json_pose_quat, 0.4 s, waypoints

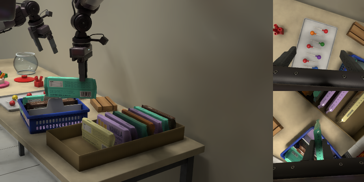R 317 -248 208, 2 -3 -100, -85 -53 0, 18. L 450 161 241, 37 -6 -93, -1 -100 6, 110. Base. Camera -587 -1284 564, 73 62 -28, 66 -75 4
{"right": {"position": [0.317, -0.248, 0.208], "rotation": [0.009, 0.875, -0.485, 0.017], "gripper": 0.018}, "left": {"position": [0.450, 0.161, 0.241], "rotation": [0.032, 0.981, -0.001, 0.189], "gripper": 0.110}, "base": [0.000, 0.000, 0.000]}

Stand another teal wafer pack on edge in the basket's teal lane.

{"right": {"position": [0.352, -0.106, 0.212], "rotation": [0.006, 0.961, -0.276, 0.028], "gripper": 0.015}, "left": {"position": [0.451, 0.161, 0.241]}}
